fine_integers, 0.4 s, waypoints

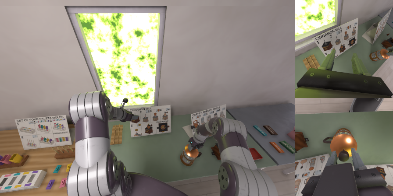R 487 -151 1071, -1 -1 -100, -61 79 0, 46. L 446 310 1283, 67 -20 -72, -26 -97 3, 52. Base. Camera 22 33 1869, 71 28 -65, 37 -93 0
48687,-15054,107069,10088,-29664,42,4626,44600,31010,128261,27760,-3470,11171,5227,0,0,0

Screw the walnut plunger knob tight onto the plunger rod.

48501,-15128,108269,10099,-29722,-110,4625,44585,30975,128257,27759,-3468,11169,5159,17,-19,-4
